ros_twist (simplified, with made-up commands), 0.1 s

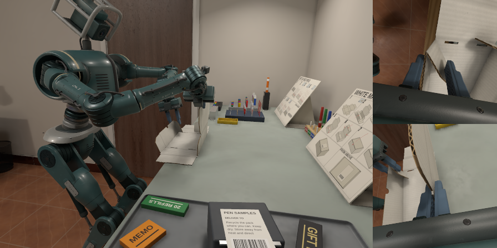R 560 -45 991, 0 81 -58, 100 0 1, 3. L 397 129 858, 26 0 -97, 96 -6 26, 35. Base. Camera 699 -957 1165, -21 94 -27, 98 22 1

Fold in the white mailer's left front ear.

right_twist: {linear: {x: 0.000, y: 0.000, z: 0.000}, angular: {x: 0.00, y: 0.00, z: 0.00}}
right_gripper: {position: 0.000}
left_twist: {linear: {x: 0.032, y: -0.069, z: -0.023}, angular: {x: -0.08, y: 0.00, z: 0.15}}
left_gripper: {position: 0.022}
cmd_vel: {linear: {x: 0.000, y: 0.000}, angular: {z: 0.00}}
